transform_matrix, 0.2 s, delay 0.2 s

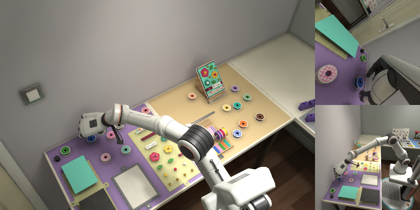R 738 377 857, 43 -3 -90, 22 97 7, 33, tips 21 29 177, 21 104 178, 9 62 105, -14 57 94, -30 55 85. Base. Camera -205 461 2147, 58 -27 -77, -43 -90 0
matrix: -0.876 0.217 0.431 0.738 0.225 0.974 -0.034 0.377 -0.427 0.067 -0.902 0.857; gripper: 0.033; thumb: 0.021 0.029 0.177; index: 0.021 0.104 0.178; middle: 0.009 0.062 0.105; ring: -0.014 0.057 0.094; little: -0.030 0.055 0.085
base: 0.000 0.000 0.000

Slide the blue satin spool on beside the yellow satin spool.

matrix: -0.854 0.180 0.489 0.745 0.158 0.984 -0.086 0.384 -0.497 0.004 -0.868 0.857; ring: -0.014 0.056 0.094
